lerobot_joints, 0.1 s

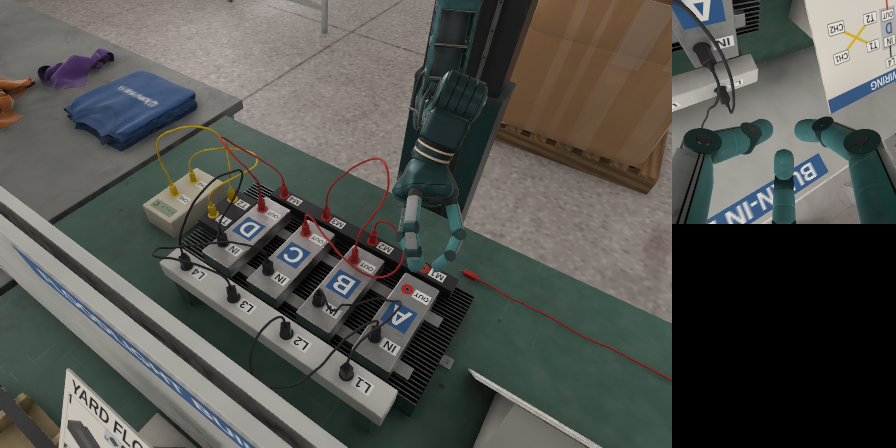R joints -25 9 125 -16 -110 -33, 508 184 273, 73 44 -52, 16 63 76, 23, tips 0 -20 153, 17 10 152, -17 10 152. Torso joints 811. Base. Camera 902 279 769, -57 -36 -74, -56 83 3
{"j1.pos": -25.2, "j2.pos": 8.6, "j3.pos": 124.9, "j4.pos": -15.8, "j5.pos": -109.5, "j6.pos": -32.8, "grip.pos": 16, "thumb_x.pos": 0.0, "thumb_y.pos": -20.3, "thumb_z.pos": 152.7, "index_x.pos": 17.2, "index_y.pos": 9.9, "index_z.pos": 152.1, "middle_x.pos": -17.3, "middle_y.pos": 10.0, "middle_z.pos": 152.3, "t1.pos": 810.9, "forward.pos": 0.0, "left.pos": 0.0, "turn_left.pos": 0.0}

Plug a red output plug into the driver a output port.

{"j1.pos": -26.6, "j2.pos": 10.0, "j3.pos": 122.6, "j4.pos": -17.8, "j5.pos": -110.5, "j6.pos": -43.1, "grip.pos": 16, "thumb_x.pos": 0.0, "thumb_y.pos": -20.4, "thumb_z.pos": 152.7, "index_x.pos": 17.3, "index_y.pos": 9.8, "index_z.pos": 152.1, "middle_x.pos": -17.5, "middle_y.pos": 10.2, "middle_z.pos": 152.9, "t1.pos": 811.0, "forward.pos": 0.0, "left.pos": 0.0, "turn_left.pos": 0.0}
